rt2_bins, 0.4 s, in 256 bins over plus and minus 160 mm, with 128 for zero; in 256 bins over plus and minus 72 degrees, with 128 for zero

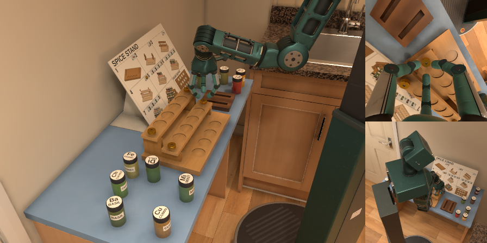R 349 266 110, 0 0 -100, -87 49 0, 29, tips 0 -23 152, 19 11 152, -20 12 152. Base. Camera -497 797 680, 73 -38 -57, -48 -88 -3

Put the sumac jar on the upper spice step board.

0 132 124 134 128 128 128 174 128 119 128 135 132 128 121 132 128 128 128 128
